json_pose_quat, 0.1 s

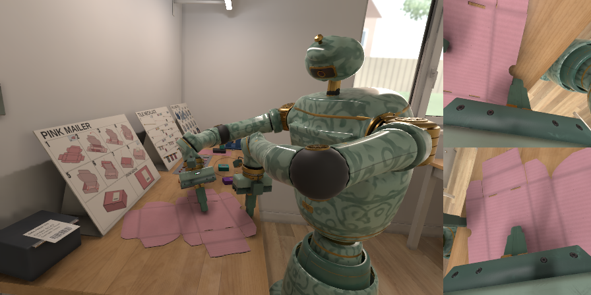R 529 -22 17, -15 51 -85, 99 4 -15, 0. L 394 25 13, 0 -1 -100, -100 1 0, 0. Base. Camera 684 625 377, -29 -93 -24, -96 29 5
{"right": {"position": [0.529, -0.022, 0.017], "rotation": [0.243, -0.680, -0.679, -0.130], "gripper": 0.000}, "left": {"position": [0.394, 0.025, 0.013], "rotation": [0.005, 0.705, -0.709, 0.004], "gripper": 0.000}, "base": [0.000, 0.000, 0.000]}

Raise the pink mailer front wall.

{"right": {"position": [0.529, -0.023, 0.011], "rotation": [0.243, -0.681, -0.680, -0.126]}, "left": {"position": [0.403, 0.025, 0.023]}}
